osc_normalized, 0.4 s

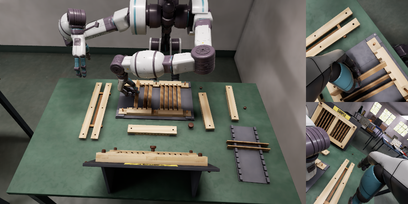R 501 -459 279, 0 0 -100, 100 0 0, 119, tips 21 -14 152, 30 130 154, 6 130 155. L 496 -193 65, 1 71 -71, 0 71 71, 0, tips 21 -48 153, 34 -68 155, 9 -69 154. Base. Camera 1410 -53 1055, -64 -2 -76, -3 100 0

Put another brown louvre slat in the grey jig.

[0.000, 0.000, 0.000, 0.000, 0.000, 0.000, -1.00, 0.000, 0.000, 0.000, 0.000, 0.000, 0.000, 0.000, 0.000, 0.000, 0.001, 0.007, -0.002, 0.000, 0.000, 0.000, 1.00, 0.000, 0.000, 0.000, 0.000, 0.000, 0.000, 0.000, 0.000, 0.000, 0.000, 0.000, 0.000]
